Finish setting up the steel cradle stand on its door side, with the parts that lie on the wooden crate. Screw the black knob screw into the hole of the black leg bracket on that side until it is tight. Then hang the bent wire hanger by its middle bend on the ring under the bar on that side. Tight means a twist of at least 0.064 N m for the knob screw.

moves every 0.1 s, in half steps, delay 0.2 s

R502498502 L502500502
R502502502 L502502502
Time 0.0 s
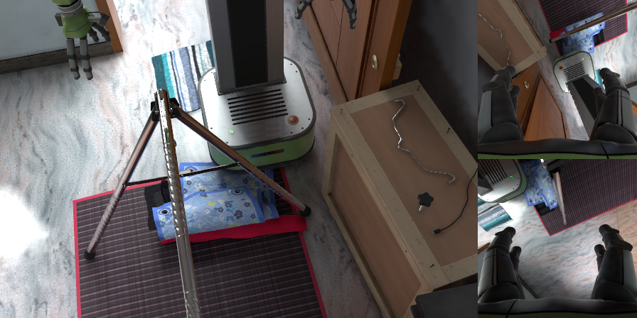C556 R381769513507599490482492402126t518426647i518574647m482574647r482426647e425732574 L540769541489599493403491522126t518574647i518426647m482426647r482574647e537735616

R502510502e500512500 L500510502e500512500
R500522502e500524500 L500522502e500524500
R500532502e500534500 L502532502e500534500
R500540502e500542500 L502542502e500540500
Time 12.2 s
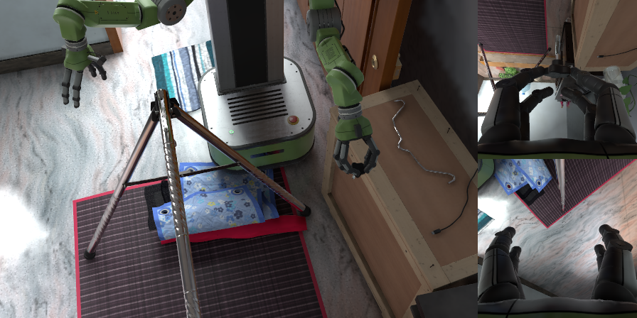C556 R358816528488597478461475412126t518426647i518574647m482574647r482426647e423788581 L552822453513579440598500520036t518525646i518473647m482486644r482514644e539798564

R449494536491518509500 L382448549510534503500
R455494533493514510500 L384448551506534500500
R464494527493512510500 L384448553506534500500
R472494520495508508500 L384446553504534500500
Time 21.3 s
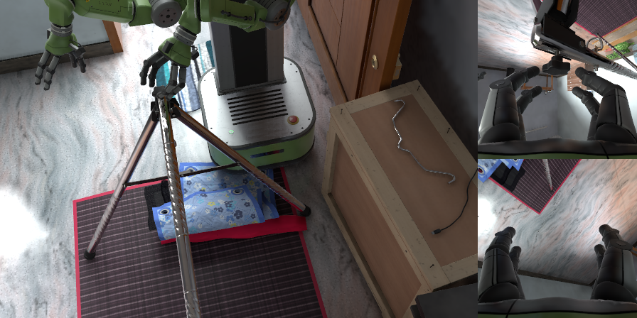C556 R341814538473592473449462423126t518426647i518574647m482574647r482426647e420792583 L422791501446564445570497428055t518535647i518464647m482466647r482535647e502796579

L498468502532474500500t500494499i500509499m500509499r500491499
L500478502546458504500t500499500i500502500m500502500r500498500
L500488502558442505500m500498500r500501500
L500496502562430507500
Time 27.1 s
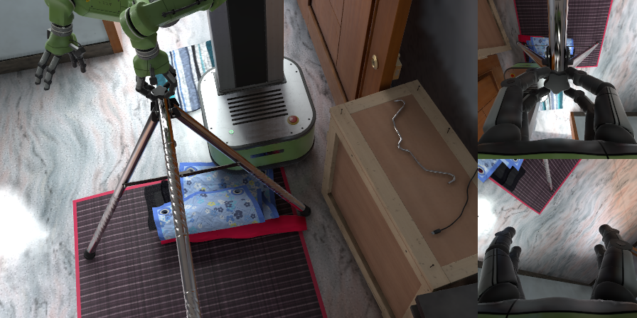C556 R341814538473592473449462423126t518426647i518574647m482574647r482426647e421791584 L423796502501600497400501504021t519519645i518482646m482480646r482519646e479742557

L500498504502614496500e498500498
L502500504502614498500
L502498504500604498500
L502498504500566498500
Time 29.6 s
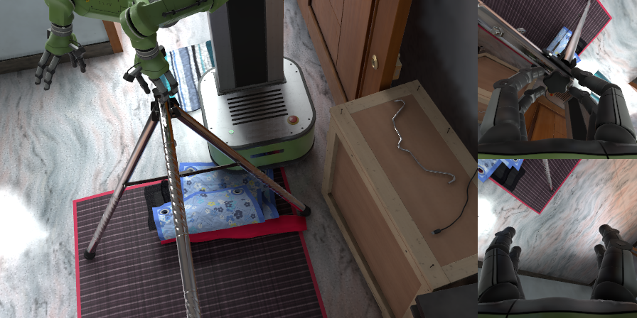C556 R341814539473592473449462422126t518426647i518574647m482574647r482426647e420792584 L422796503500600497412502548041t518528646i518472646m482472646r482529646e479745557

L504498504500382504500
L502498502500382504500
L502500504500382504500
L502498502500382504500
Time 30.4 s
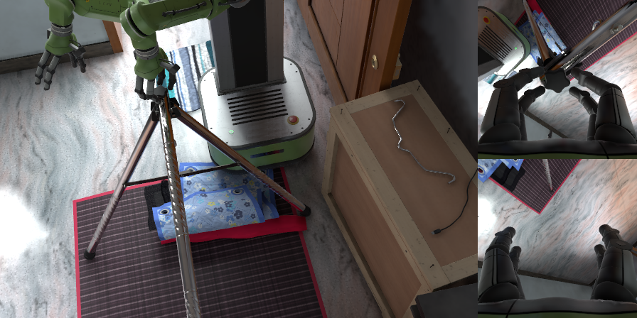C556 R341814539473592473449462423126t518426647i518574647m482574647r482426647e420792584 L422796503501600497468497405041t518528646i518472646m482472646r482529646e477751556

L504498502498382504500
L502498504500382504500
L502498504500382504500
L504498502500382504500
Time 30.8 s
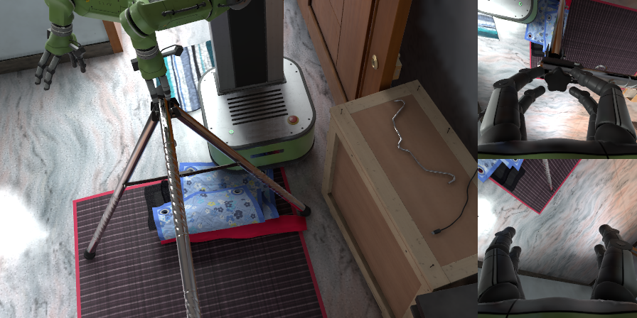C556 R341814539473592473449462423126t518426647i518574647m482574647r482426647e420792584 L422796503500600496552497415041t518528646i518472646m482472646r482529646e477753556

L504498502500382504500
L504498502500382504500
L502498504500382504500
L502498504500382504500
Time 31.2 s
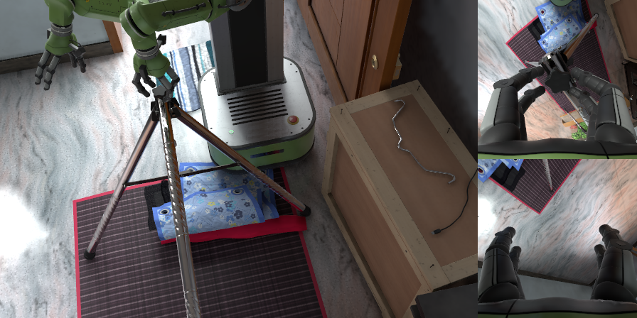C556 R341814539473592473449462423126t518426647i518574647m482574647r482426647e420792584 L422796503500600497599499486041t518528646i518472646m482472646r482529646e477753555

L502498504498382504500
L502496502498382504500t500498500i500501500m500502500r500498500
L504498502500382504500t500493500i500507500m500508500r500492500
L504498502500396504500t500489500i500511500m500511500r500489500
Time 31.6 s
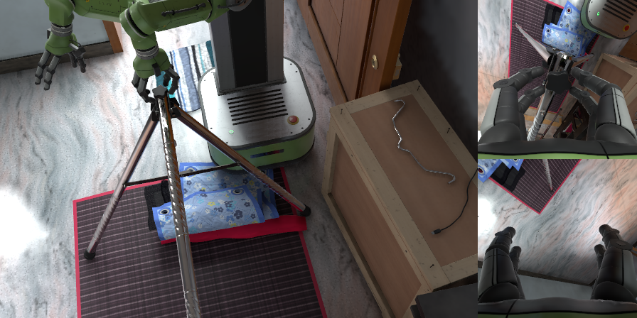C556 R341814539473592473449462423126t518426647i518574647m482574647r482426647e420792584 L422796503501600497575502567041t518528646i518472646m482472646r482529646e477754555

L504500504500476502500t500496500i500504500m500504500r500496500
L502498504500564498500t500498499i500504499m500505498r500495498
L502498502500608496500t500496498i500507498m500509497r500490497
L502498502500616496500t500493498i500510497m500512496r500488496
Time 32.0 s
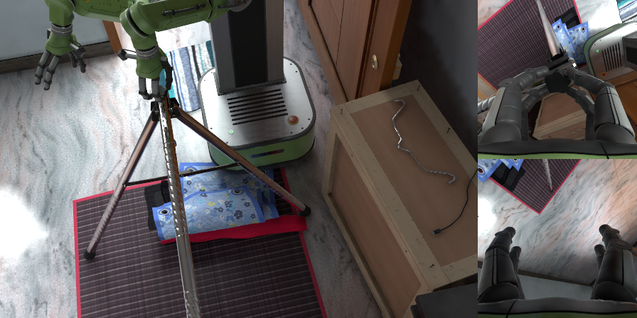C556 R341814539473592473449462422126t518426647i518574647m482574647r482426647e420792584 L422796503500600497535503594025t518520646i518480646m482479647r482522647e477754555

L502498502500616498500
L502498502500616498500r500488496
L502498502500616496500t500494498i500506498m500509497
L502498502500614496500
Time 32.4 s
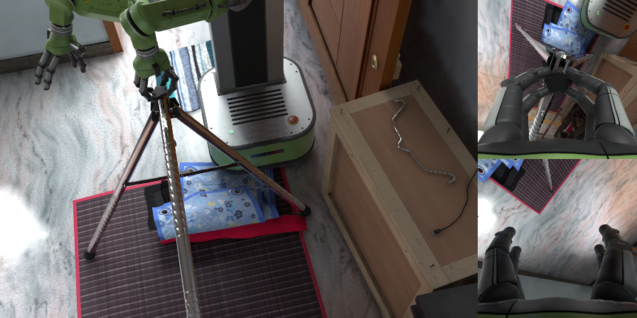C556 R341814539473592473449462423126t518426647i518574647m482574647r482426647e420792584 L422796503500600497596501529021t518520646i518483645m482481645r482521646e477754555

L502498502500614496500
L502498502500616498500
L500498502500616498500
L500498504500616496500
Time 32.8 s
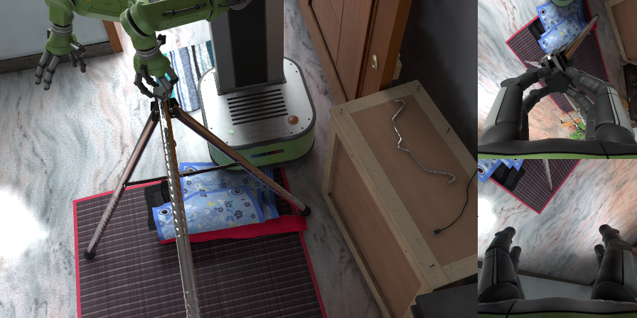C556 R341814539473592473449462422126t518426647i518574647m482574647r482426647e420792583 L423796503501600497585498447021t518519646i518483645m482481645r482521646e478753556

L500498504500614496500
L500498504500616496500
L500498504500616498500
L498498504500616498500
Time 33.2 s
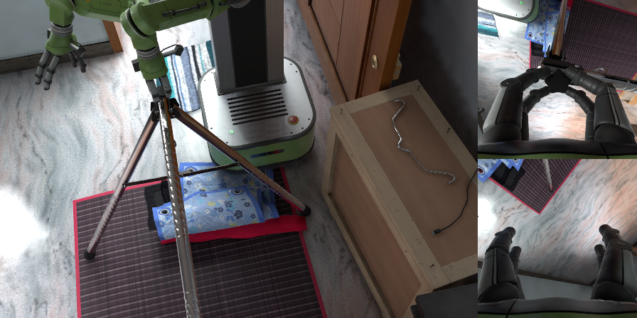C556 R341814539473592473449462422126t518426647i518574647m482574647r482426647e420792583 L423796503501600497517497401021t519519646i518482645m482481645r482521646e478750556

L500498504500614496500
L498498506500616496500i500508497r500490497
L498498506500616498500
L500498506502616498500
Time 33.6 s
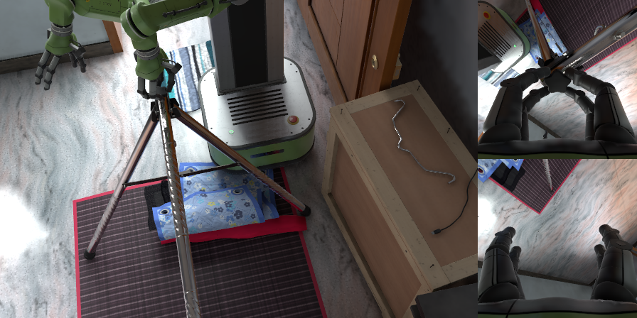C556 R341814539473592473449462423126t518426647i518574647m482574647r482426647e420792583 L423796502501600497437498423021t519519645i518482645m482481646r482520645e478747556

L500498506502616496500
L498498506500616496500
L500498506500614498500
L502498504500614498500i500509497m500511496
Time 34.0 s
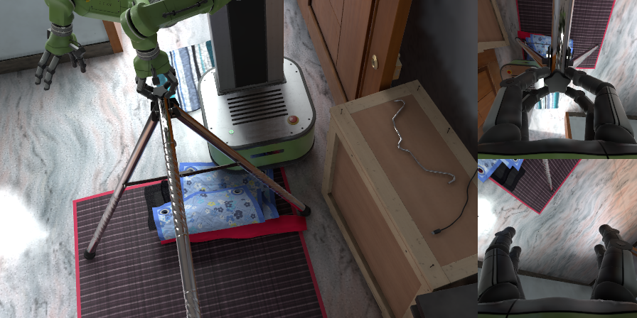C556 R341814539473592473449462423126t518426647i518574647m482574647r482426647e420792584 L423796503501600497400501497021t519518645i518481645m482480646r482520645e478743557

L502498504500616498500t500496499
L500498504500616496500
L500498504500614496500
L502498504500606498500
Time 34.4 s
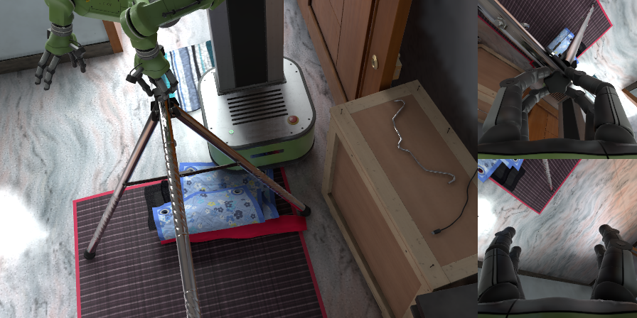C556 R341814539473592473449462423126t518426647i518574647m482574647r482426647e420792584 L423796503500600497425503566021t519518645i518481645m482480646r482519645e479740557

L502498502500568498500
L502498502500526500500
L502498502500504500500t500497499i501507498m501508498r501492498
Lt500496498i501508497m501510497r501491497
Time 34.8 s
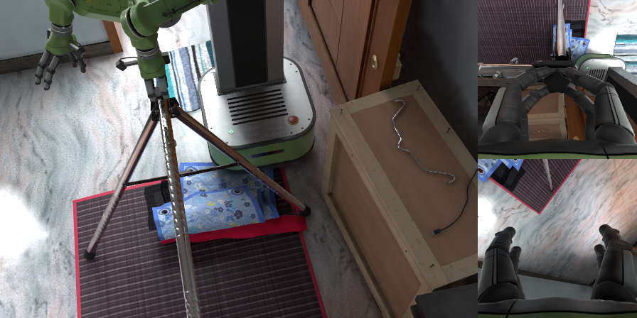C556 R341814539473592473449462422126t518426647i518574647m482574647r482426647e420792584 L423796503500600497485504599021t519518645i518481645m482480645r482520646e479735557

Li501509497m501510497r501490497
Lt500498499i501505498m501506498r501494498
Lt500499500i500501500m500502500r500498500
Lt500500501i500499500m500499500r500501500
Lt500501500i500499500m500499500r500501500
Lt500502500i500498500m500498500r500502500
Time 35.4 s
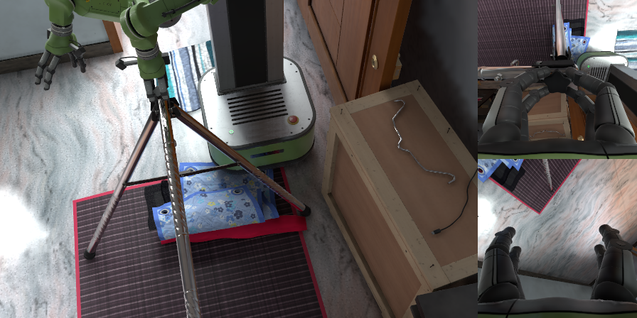C556 R341814539473592473449462423126t518426647i518574647m482574647r482426647e420792584 L423796503501600497487503599023t519519646i518481645m482480646r482521646e479735557

Lt500503500i500497500m500498500r500502500
Lt500506500i500494500m500494500r500506500
L502498504t500506500i500494501m500494500r500506500
Li500495501r500504500
Lt500503500i500497501
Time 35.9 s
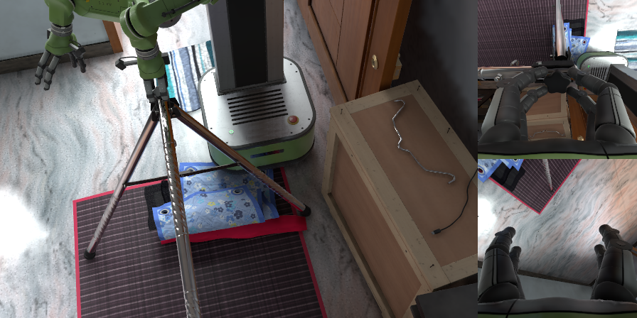C556 R341814539473592473449462423126t518426647i518574647m482574647r482426647e420792584 L422796503500600497487503599034t519526646i518475645m482474646r482527646e479735557

Re498498500 L502498502500492500500t500501501e498512498
L502498502500454502500t500501501
L504498502500412504500i500499500
L504498502500390504500
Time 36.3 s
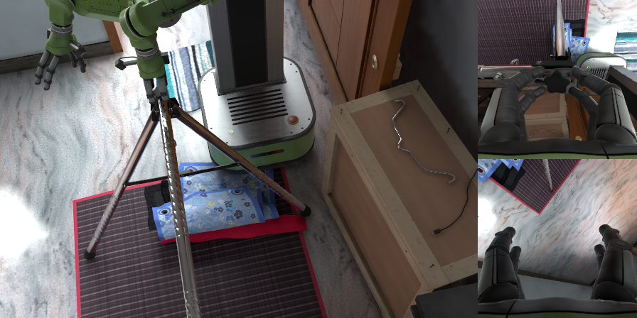C556 R341814539473592473449462422126t518426647i518574647m482574647r482426647e420792584 L422796503501600497481503598040t519528646i518473646m482472646r482528646e479736557

L502498504500386504500m500500501
L502500504500388502500
L502500504500388502500
L502498502498386504500
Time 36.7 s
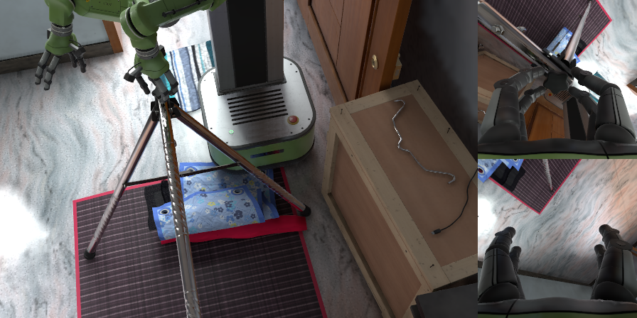C556 R341814539473592473449462423126t518426647i518574647m482574647r482426647e421792584 L422796503500600497411502546041t519529647i518472646m482472647r482528646e479743557

L504498502498386504500
L504498504500388504500
L502498502500386504500
L502498502500386504500
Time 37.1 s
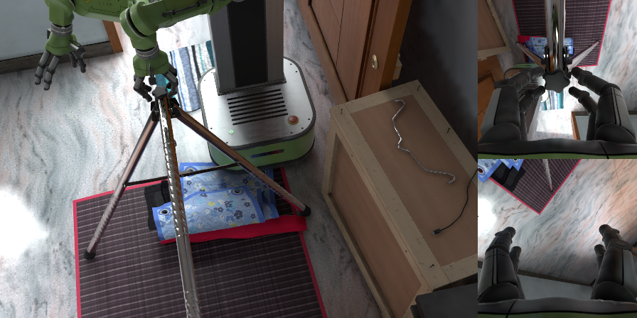C556 R341814539473592473449462423126t518426647i518574647m482574647r482426647e421792584 L422796503500600497406499465041t519529647i518472646m482472647r482528646e478748556

L502498502500386502500
L502498504500386502500
L502498504498388504500
L504498502498388504500
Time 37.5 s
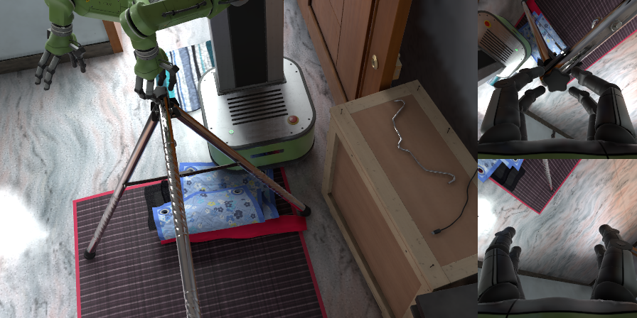C556 R341814539473592473449462423126t518426647i518574647m482574647r482426647e421792584 L422796503501600497464498407041t519529647i518472646m482472647r482528646e478750556

L504498504500386504500
L504498502500386504500
L502498502500386504500
L502498502500386504500
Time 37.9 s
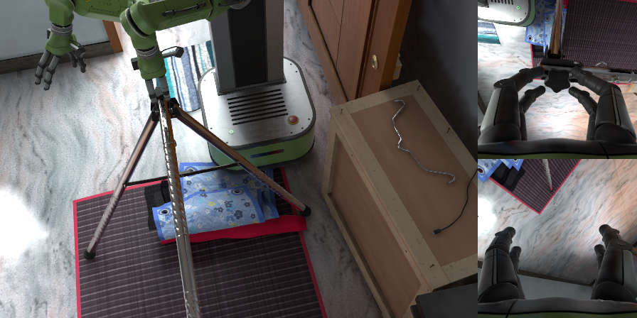C556 R341814539473592473449462423126t518426647i518574647m482574647r482426647e421792584 L422796503500600497545497411041t519529647i518472646m482472647r482528646e477753556

L502498504500386504500
L504498504500388504500
L504498502500388504500
L502498502500386504500
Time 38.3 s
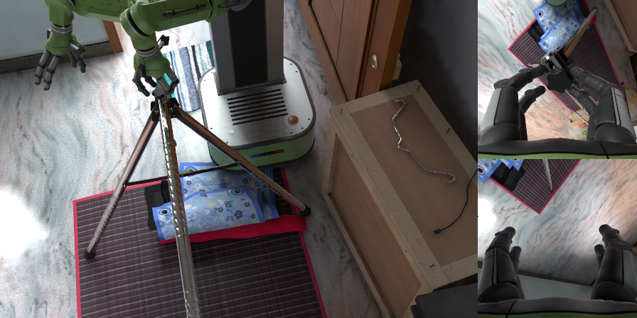C556 R341814539473592473449462423126t518426647i518574647m482574647r482426647e421792584 L422796503500600497593499464041t519529647i518472646m482472647r482528646e477753555

L502498502500386504500
L504498504500386502500
L504498504500386502500t500497500i500502501m500504500r500498501
L502498504498386504500t500491500i500508501m500509500r500492501
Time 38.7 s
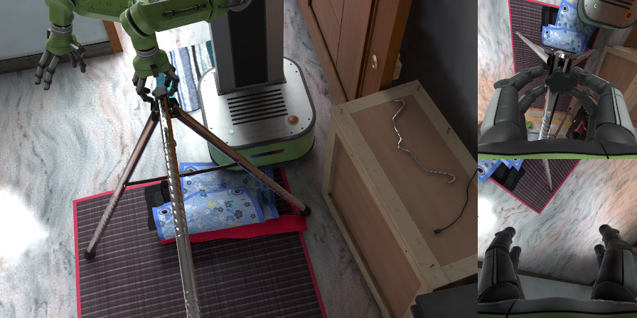C556 R341814539473592473449462423126t518426647i518574647m482574647r482426647e421792584 L422796503500600497589501545041t519529647i518472646m482472647r482528646e477754555

L502498502498402504500t500494500i500506500m500505500r500495500
L502498502500480502500t500495499i500507498m500508498r500493498
L502498502500566498500t500492497i500512496m500513496r500488496
L504498504500608496500t500491497i500513496m500515495r500485496
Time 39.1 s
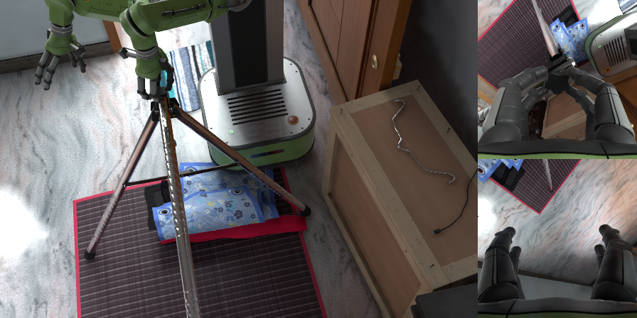C556 R341814539473592473449462423126t518426647i518574647m482574647r482426647e421792584 L422796503500600497542503591027t519521647i518478646m482479647r482523647e477754555

L502498504500616496500r500486496
L502498502500616498500
L502498502500616498500
L502498504500614496500
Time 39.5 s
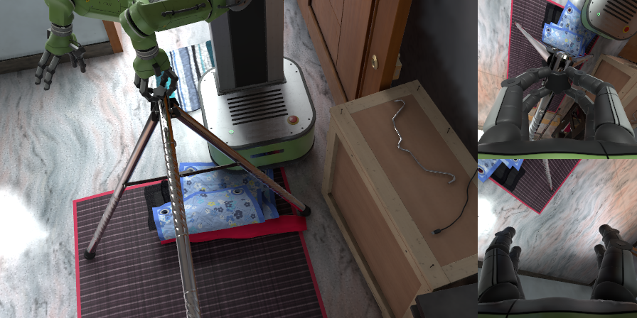C556 R341814539473592473449462423126t518426647i518574647m482574647r482426647e421792584 L422796503501600497591501541020t519519646i518483645m482481646r482521646e477754555

L502498504500614496500
L502498504500616496500
L502496502500616496500
L500498502500616496500
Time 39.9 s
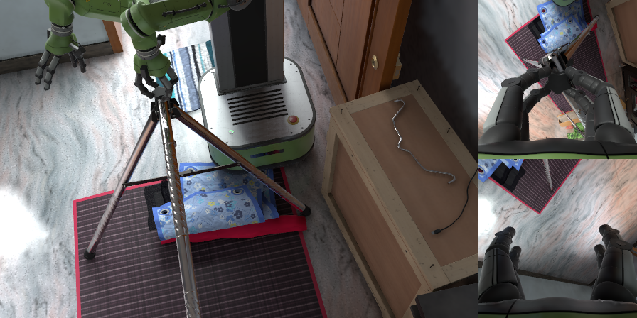C556 R341814539473592473449462422126t518426647i518574647m482574647r482426647e421792584 L423796503501600497586498450020t519519646i518483645m482481646r482521646e477753556

L500498504500614496500
L500498504500614496500
L500498504502616496500
L500498504502616498500
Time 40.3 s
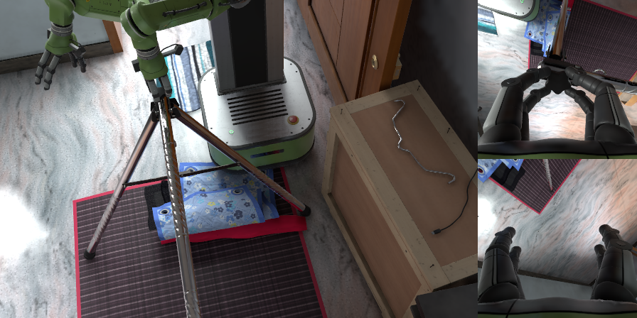C556 R341814539473592473449462423126t518426647i518574647m482574647r482426647e420792584 L423796503501600496519496402020t519519646i518483645m482482646r482521646e478751556

L498498504500616498500
L498498504500616496500
L498498506500616496500
L498498506500614498500
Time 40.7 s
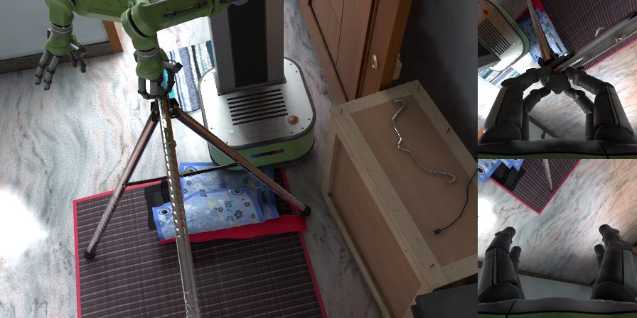C556 R341814539473592473449462423126t518426647i518574647m482574647r482426647e420792584 L423796503501600497439498421020t519518646i518482645m482481646r482520646e478748556

L498498506500616498500
L500498504500616496500
L500498504500616496500
L500498504502614498500
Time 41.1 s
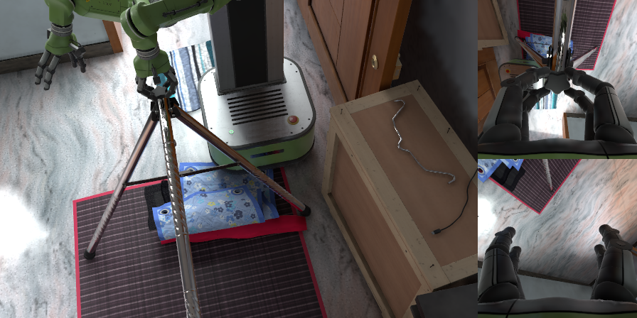C556 R341814539473592473449462423126t518426647i518574647m482574647r482426647e420792584 L423796503501600497400501494020t519518646i518482646m482481646r482520646e479744557

L500498504502614498500
L500498504500616496500
L500498504500612496500
L502498504500596498500
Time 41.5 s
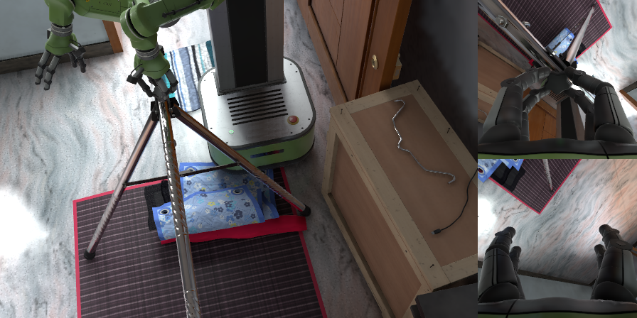C556 R341814539473592473449462422126t518426647i518574647m482574647r482426647e420792584 L423796503501600497430503571020t519518646i518482645m482481646r482520646e479739557

L502498504500580498500
L502498502500570498500
Re498498500 L502498504502550500500e498522498
hold
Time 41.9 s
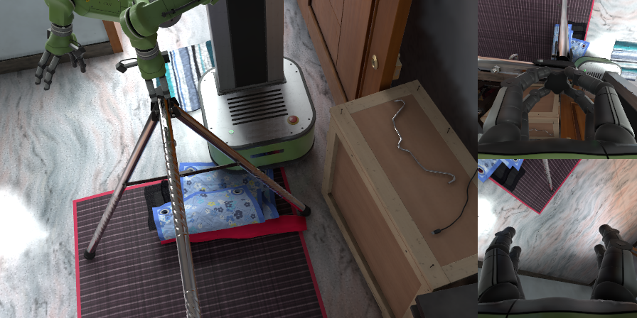C556 R341814539473592473449462422126t518426647i518574647m482574647r482426647e420792584 L422797503501600496480504598020t519518646i518482645m482481646r482520646e479735557

L502498504500504500500t499496498i501508497m501511496r501490496
Lt499496499i501508497m501512496
Lt499498499i501505498m501508497r501493497
Lt500499500i500502499m500504499r500497499
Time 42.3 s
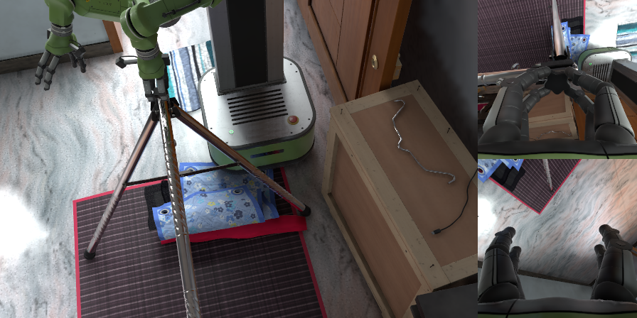C556 R341814538473592473449462422126t518426647i518574647m482574647r482426647e421791584 L422797503500600497496503600020t519518646i518482645m482481646r482520646e479738557

Lt501500500i500499500m500499500r500500501
Lt500501500r500501500
Lt500501500i500498500m500499500r500501500
L502498502t500502500i500498500m500498500r500502500
Lt500504500i500496500m500496500r500504500
Lt500507500i500493501m500493500r500507500
Lr500505500
Lt499504501i500495501
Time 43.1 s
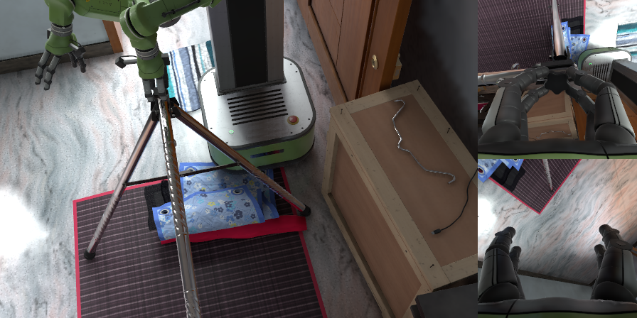C556 R341814539473592473449462423126t518426647i518574647m482574647r482426647e421791584 L422796503500600497495503600027t519522646i518479645m482477646r482523646e479738557

L504498502500498500500m500499500
L504498502500466502500
L502498502500420502500
L502500502500392504500
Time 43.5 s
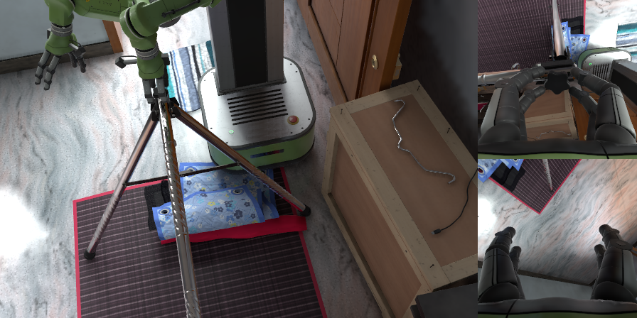C556 R341814539473592473449462423126t518426647i518574647m482574647r482426647e421791584 L422796503500600497492503600040t518528647i518472647m482471647r482528646e479739557

L502498502498386504500
L504500504498384502500
L502498504500384504500
L502498504500384504500
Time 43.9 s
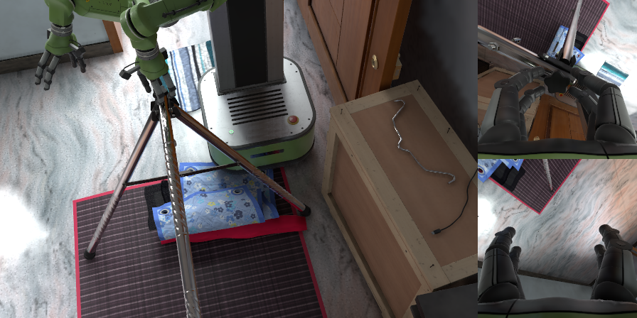C556 R341814539473592473449462422126t518426647i518574647m482574647r482426647e421791584 L422796503500600497432502573040t518528647i518472647m482471647r482528646e479743557

L504500502500384504500
L502498502498384504500
L502498502500384502500
L502498504500386504500
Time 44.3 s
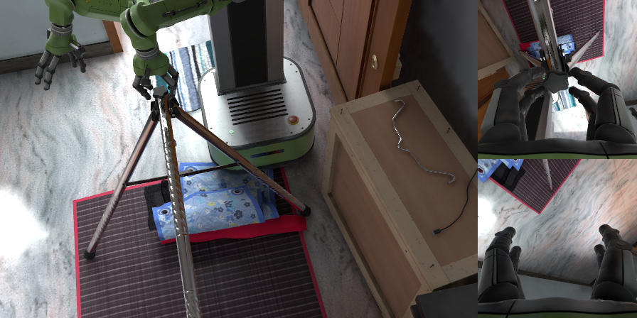C556 R341814539473592473449462423126t518426647i518574647m482574647r482426647e421791584 L422796503500600497400500496040t518528647i518472647m482471647r482528646e478748556

L502498504500386504500
L504500504500384504500
L502496502498384504500
L504500502500384502500
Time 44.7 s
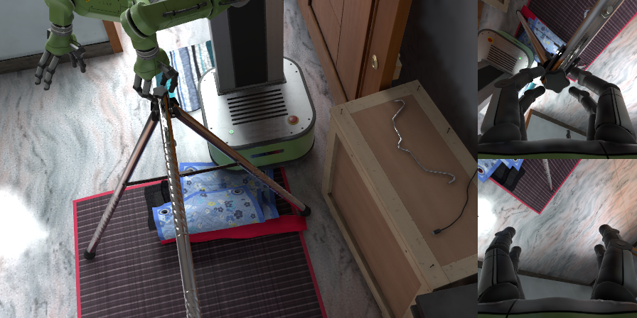C556 R341814539473592473449462423126t518426647i518574647m482574647r482426647e421791584 L422796503500600497446498416040t518528647i518472647m482471647r482528646e478752556

L502498502500384502500
L502496502500384504500
L502498504500384504500
L504498502500384504500
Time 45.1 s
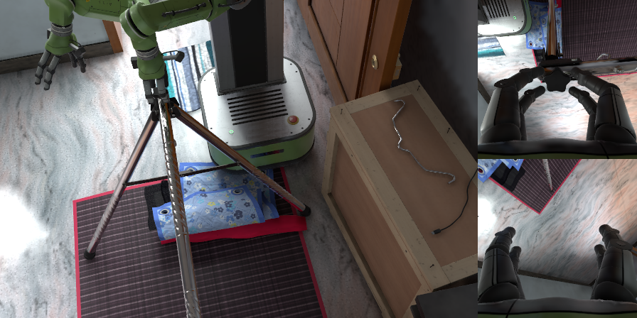C556 R341814539473592473449462423126t518426647i518574647m482574647r482426647e421791584 L422797503501600497518497402040t518528647i518472647m482471647r482528646e477752556

L504498502498384504500
L504498504498384504500
L502498504500384504500
L502498502500386504500
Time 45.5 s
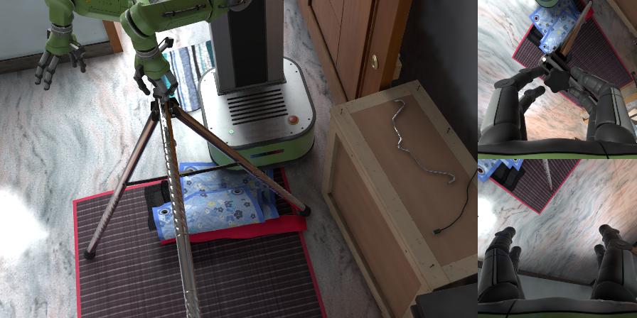C556 R341814539473592473449462423126t518426647i518574647m482574647r482426647e421791584 L422796503500600496591498459040t518528647i518472647m482471647r482528646e477754556

L502498502500386504500
L504498504500384504500
L504496504500384504500t500498500i500501500m500501500r500499500
L502498502498384504500t500492500i500507500m500507500r500494500
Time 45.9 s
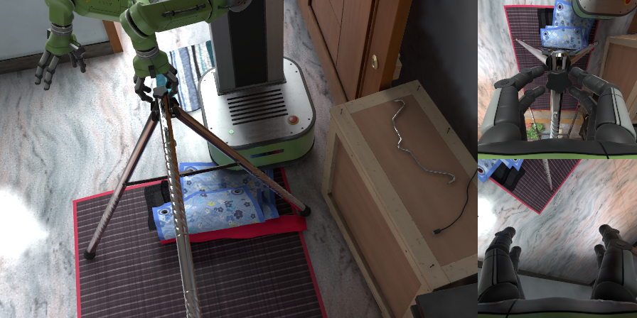C556 R341814539473592473449462423126t518426647i518574647m482574647r482426647e421791584 L422797503501600497591501541040t518528647i518472647m482471647r482528646e477754555

L502498502498386504500t500489500i500512500m500512500r500488500
L502498504500452502500t500496499i500505499m500505499r500495499
L504498502500544500500t500494497i500508497m500508497r500491497
L504498502500600498500t500493497i500509496m500510496r500489496
